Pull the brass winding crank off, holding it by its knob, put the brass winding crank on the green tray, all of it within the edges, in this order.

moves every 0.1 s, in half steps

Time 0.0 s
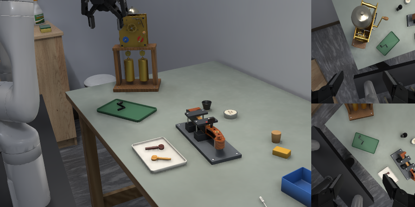C523 R461565570499599512596505473085e425480492 L444559657510599493513491401085e364478631

R500500500500500500460
R502502511503498495460
R509506527506494487460
R513512549508490477500
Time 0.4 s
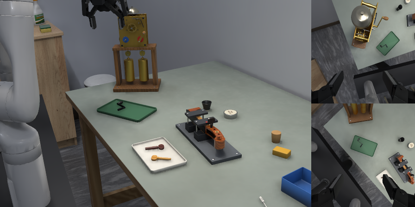C523 R462566574505599515597499476084e424480492 L444559657510599493513491401085e364478631

R522518569512488467500
R525520583515486462460
R527520590518484457469
R526520591520482455500
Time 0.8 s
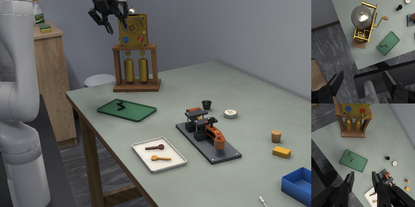C523 R468571593530591527595473485037e422481497 L444559657510599493513491401085e364478631

R525520590518482457500
R525518590518484457500e463512542
R522518586517484459500e443518554
R521516581516484460500e434524557
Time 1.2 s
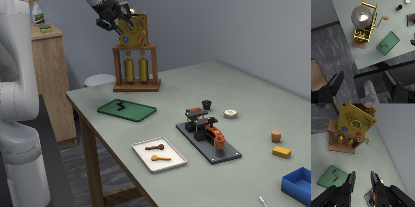C523 R473575612551575543585447492036e414484507 L444559657510599493513491401085e364478631

R523514575517486463500e431530562
R520516572516486465500e423540567
R517512566515488467500e417548568
R510510550512490474500e420548560
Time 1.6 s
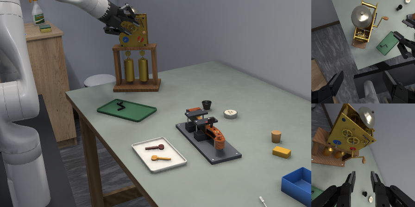C523 R478578627562556555570429493036e400492521 L444559657510599493513491401085e364478631

R505504532506492483500e434542543
R505500515e461524523
R502498504502500497500e483510508
Re493504503
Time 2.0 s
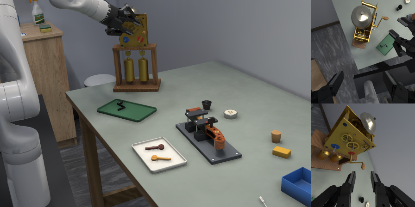C523 R478578630564552557567426493036e392498526 L444559657510599493513491401085e364478631

hold
R502500501
hold
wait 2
R509506508
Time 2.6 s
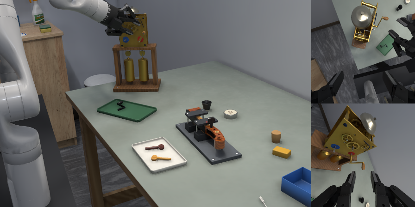C523 R478578630564551557566426493036e391498526 L444559657510599493513491401085e364478631

R520514518
R525520524
R522520524
R522516521
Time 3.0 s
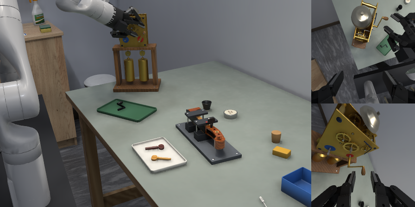C523 R483582635564551557566426493036e394501532 L444559657510599493513491401085e364478631

R520514513
R509506508
hold
hold
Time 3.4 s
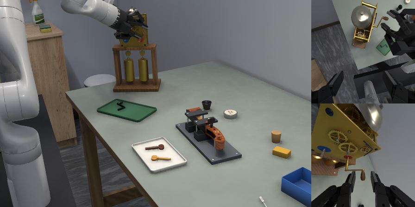C523 R485584637564551557566426493036e396503535 L444559657510599493513491401085e364478631

hold
R500500500500500500464
hold
hold
hold
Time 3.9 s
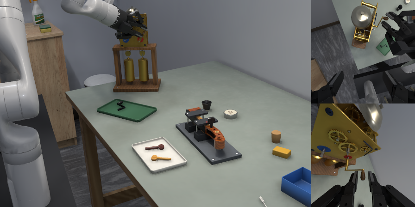C523 R485584637564551557566426493018e396503535 L444559657510599493513491401085e364478631

hold
hold
hold
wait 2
R502498497499498502500
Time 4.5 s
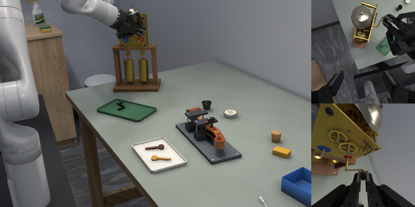C523 R485584637564551557566426493010e396503535 L444559657510599493513491401085e364478631

R503496495497498501500
R503496492
R502496489
R504496486
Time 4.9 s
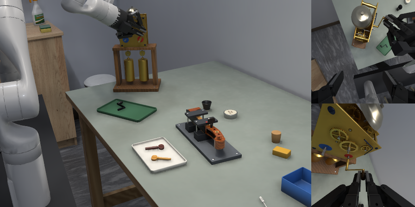C523 R485584636563552557567426494010e397502534 L444559657510599493513491401085e364478631

R503496485
R502496482
R499498483
R495502482
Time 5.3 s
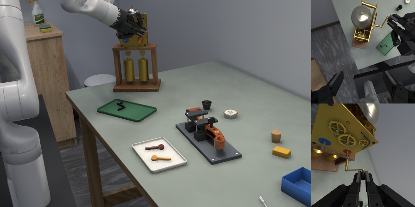C523 R486583632563552557567426494010e396501532 L444559657510599493513491401085e364478631

R496500481
R497500479
R497500486
hold
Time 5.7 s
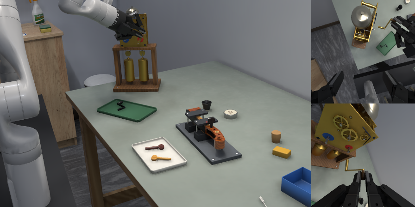C523 R485583628563552558567426494010e392500530 L444559657510599493513491401085e364478631

hold
R501500498
hold
R498508492502502504500
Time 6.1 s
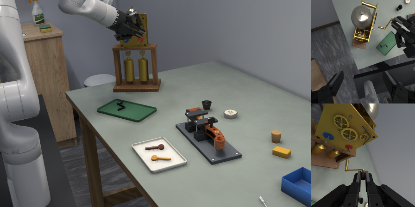C523 R485583628563552557567426494010e392500530 L444559657510599493513491401085e364478631

R496520481505506510500
R492534464508512517500
R488548449511518527500
R483562434514524533500
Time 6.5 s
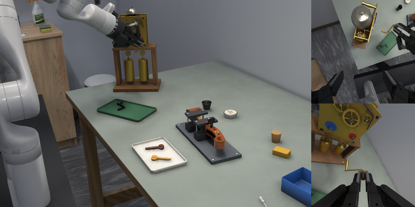C523 R483592618560558554577439480010e391500529 L444559657510599493513491401085e364478631

R482570426516526537500
R479576422517526540500
R483576420519528541500
R483576420519528541500
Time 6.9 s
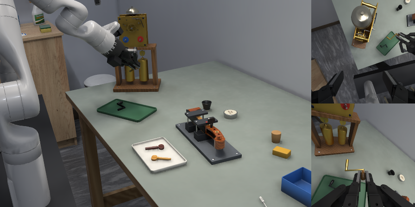C523 R479609601552568551584468456010e392498527 L444559657510599492513491401085e364478631

R480576420516528541500
R482570426515526539500
R483562434516522534500e551496507
R487550446510516528500e546500511
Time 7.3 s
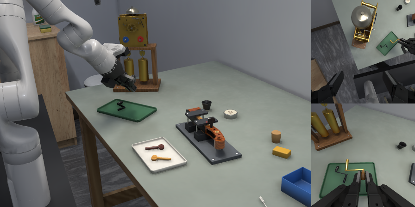C523 R475624585542575551579498438010e401497529 L444559657510599493513491401085e364478631

R491536463506512520500e538500508
R494520480504508512500
R497510491
hold
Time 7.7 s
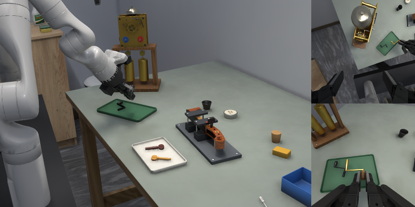C523 R474628581539576551576505435010e406498530 L444559657510599493513491401085e364478631

R500500500
hold
hold
R502514501
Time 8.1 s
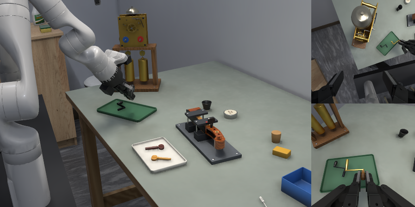C523 R474628581539576551576505435010e406498530 L444559657510599493513491401085e364478631

R503530502
R503542502
R503546502
R504544501
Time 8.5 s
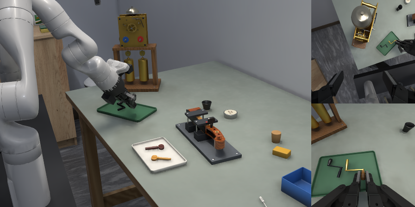C523 R475637582539577551576505435010e406505539 L444559657510599493513491401085e364478631

R503536502
R502526501
R500518500e499522521
Re498512511
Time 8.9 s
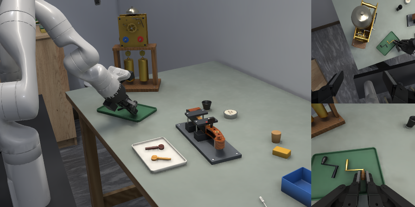C523 R475642582539576551576505435010e406512546 L444559657510599493513491401085e364478631

R498502499
hold
R500500500
R500500500500500500518
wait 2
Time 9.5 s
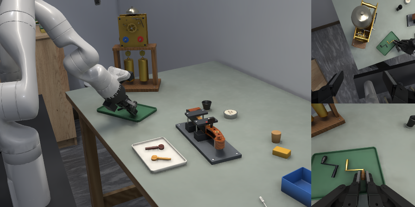C523 R475643582539576551576505435012e406513547 L444559657510599493513491401085e364478631

hold
hold
hold
R500498500
R498488496
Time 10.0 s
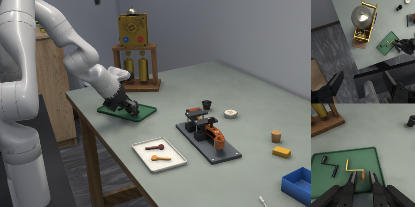C523 R475642582539576551576505435028e406512546 L444559657510599493513491401085e364478631

R494476491
R490462486
R487452484
R483434479e490434420
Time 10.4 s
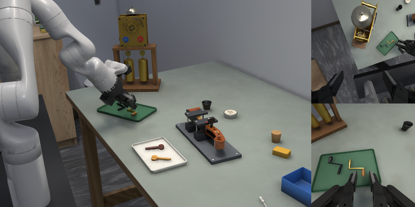C523 R473634579539576552576505435028e405504537 L444559657510599493513491401085e364478631

R480422472e489424397
R480420472e493426386
R480430475e496440390
R486446481e499458413
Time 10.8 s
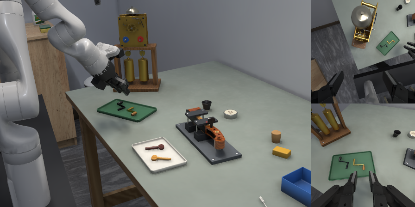C523 R468618573539576552576505435028e403488513 L444559657510599492513491401085e364478632

R490464489e501474441
R496484495e500488471
R500494500500500500500e499498494
hold
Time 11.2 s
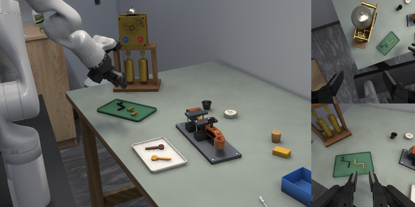C523 R467613572539576551576505435028e403485505 L444559657510599493513491401085e364478631

hold
hold
hold
hold
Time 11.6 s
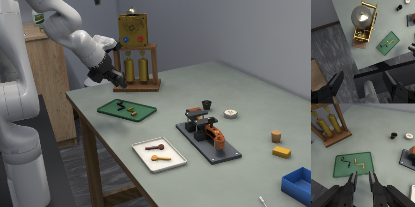C523 R467613572539576551576505435028e403485505 L444559657510599493513491401085e364478631

hold
hold
hold
hold
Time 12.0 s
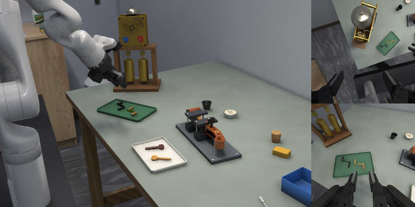C523 R467613572539576551576505435028e403485505 L444559657510599493513491401085e364478631

done
